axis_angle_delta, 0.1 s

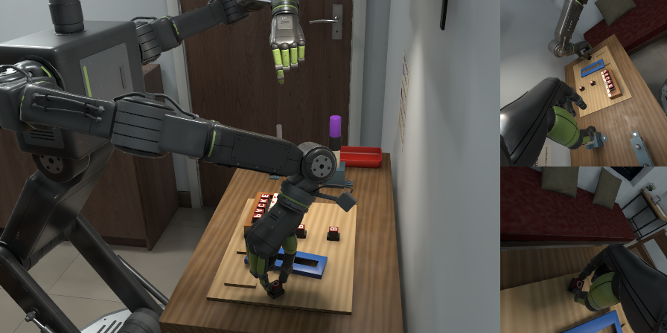R 554 -212 40, 0 0 -100, -54 -84 0, 8, tips 15 30 124, 15 62 126, 6 43 74, -10 40 66, -21 39 59. L 427 218 283, 0 1 -100, -34 94 1, 20, tips 15 -22 124, 15 -71 125, 7 -43 74, -10 -40 66, -21 -39 60. Base. Camera 807 -883 625, -35 82 -44, 93 37 -5

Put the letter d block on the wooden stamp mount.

right position: 0.0 0.0 -0.6; rotation: 0.47 -0.81 -0.35 0.1; gripper: 0.4; thumb: 0.0 0.1 0.0; index: 0.1 -0.7 0.0; middle: 0.0 0.0 0.0; ring: 0.0 0.0 -0.1; little: 0.0 0.0 0.0
left position: 0.0 0.0 0.0; index: 0.0 0.0 0.0; middle: 0.0 0.0 0.0; ring: 0.0 0.0 -0.1; little: -0.1 0.0 -0.1
base: 0.0 0.0 0.0
